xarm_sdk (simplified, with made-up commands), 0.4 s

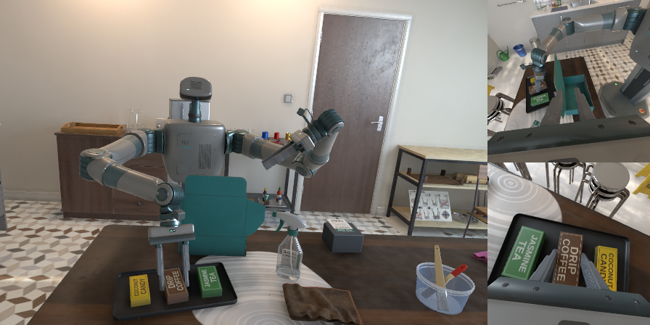R 832 -187 26, 44 2 -90, 5 -100 0, 57. L 660 144 333, -21 -76 -61, -96 26 0, 30. Base. Camera 1667 -297 617, -91 32 -25, 32 95 7
right.set_servo_cartesian([832.4, -186.9, 26.5, 179.9, -25.8, 3.0])
right.set_gripper_position(380)
left.set_servo_cartesian([660.3, 144.1, 333.0, -180.0, -52.1, -105.2])
left.set_gripper_position(196)
base.move(0.0, 0.0, 0.0)

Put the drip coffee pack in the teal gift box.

right.set_servo_cartesian([803.5, -209.5, 97.6, 179.9, -25.9, 2.6])
right.set_gripper_position(367)
left.set_servo_cartesian([660.2, 144.2, 333.1, -180.0, -52.1, -105.2])
